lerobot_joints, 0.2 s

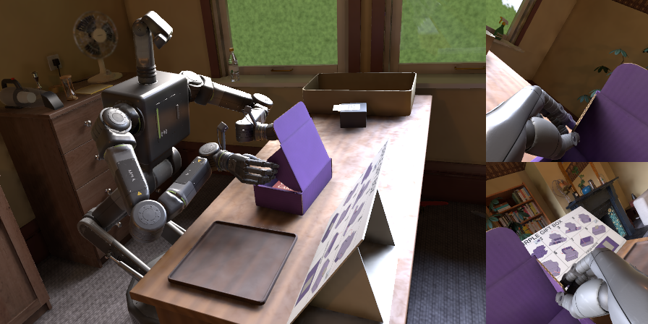R joints 52 32 -71 126 -37 -98 146, 529 -114 926, 92 34 -22, 39 -89 25, 1, tips 17 40 124, 21 58 127, 4 54 124, -13 59 120, -27 51 109. L joints 62 42 -78 126 -28 -85 156, 548 109 925, 83 -51 -23, -56 -79 -25, 2, tips 18 -36 125, 21 -55 127, 4 -50 123, -12 -47 121, -27 -49 109. Torso joints 194. Base. Camera 933 -1063 1446, -42 80 -43, 90 41 -12
{"right_j1.pos": 52.3, "right_j2.pos": 32.3, "right_j3.pos": -70.9, "right_j4.pos": 126.4, "right_j5.pos": -36.9, "right_j6.pos": -98.1, "right_j7.pos": 145.9, "right_grip.pos": 1, "right_thumb_x.pos": 16.9, "right_thumb_y.pos": 40.1, "right_thumb_z.pos": 124.3, "right_index_x.pos": 21.1, "right_index_y.pos": 57.9, "right_index_z.pos": 127.0, "right_middle_x.pos": 3.8, "right_middle_y.pos": 53.7, "right_middle_z.pos": 124.3, "right_ring_x.pos": -12.7, "right_ring_y.pos": 58.9, "right_ring_z.pos": 120.4, "right_little_x.pos": -27.1, "right_little_y.pos": 50.9, "right_little_z.pos": 109.4, "left_j1.pos": 61.6, "left_j2.pos": 41.6, "left_j3.pos": -78.5, "left_j4.pos": 126.2, "left_j5.pos": -27.8, "left_j6.pos": -84.7, "left_j7.pos": 155.7, "left_grip.pos": 2, "left_thumb_x.pos": 17.6, "left_thumb_y.pos": -35.9, "left_thumb_z.pos": 124.7, "left_index_x.pos": 20.6, "left_index_y.pos": -55.0, "left_index_z.pos": 126.8, "left_middle_x.pos": 4.4, "left_middle_y.pos": -50.1, "left_middle_z.pos": 123.1, "left_ring_x.pos": -11.8, "left_ring_y.pos": -46.9, "left_ring_z.pos": 120.5, "left_little_x.pos": -27.3, "left_little_y.pos": -48.6, "left_little_z.pos": 109.1, "t1.pos": 193.9, "forward.pos": 0.0, "left.pos": 0.0, "turn_left.pos": 0.0}

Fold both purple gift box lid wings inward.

{"right_j1.pos": 47.6, "right_j2.pos": 31.8, "right_j3.pos": -73.9, "right_j4.pos": 122.8, "right_j5.pos": -48.7, "right_j6.pos": -94.8, "right_j7.pos": 148.1, "right_grip.pos": 0, "right_thumb_x.pos": 14.0, "right_thumb_y.pos": 54.1, "right_thumb_z.pos": 118.3, "right_index_x.pos": 20.0, "right_index_y.pos": 41.1, "right_index_z.pos": 120.9, "right_middle_x.pos": 4.8, "right_middle_y.pos": 53.8, "right_middle_z.pos": 124.4, "right_ring_x.pos": -12.6, "right_ring_y.pos": 59.0, "right_ring_z.pos": 120.6, "right_little_x.pos": -27.4, "right_little_y.pos": 51.7, "right_little_z.pos": 109.4, "left_j1.pos": 58.0, "left_j2.pos": 40.6, "left_j3.pos": -82.5, "left_j4.pos": 122.9, "left_j5.pos": -40.6, "left_j6.pos": -84.5, "left_j7.pos": 159.3, "left_grip.pos": 0, "left_thumb_x.pos": 14.6, "left_thumb_y.pos": -52.9, "left_thumb_z.pos": 118.6, "left_index_x.pos": 19.6, "left_index_y.pos": -40.8, "left_index_z.pos": 121.4, "left_middle_x.pos": 4.4, "left_middle_y.pos": -49.8, "left_middle_z.pos": 123.0, "left_ring_x.pos": -12.2, "left_ring_y.pos": -47.7, "left_ring_z.pos": 120.8, "left_little_x.pos": -27.3, "left_little_y.pos": -48.5, "left_little_z.pos": 109.1, "t1.pos": 193.1, "forward.pos": 0.0, "left.pos": 0.1, "turn_left.pos": 0.0}
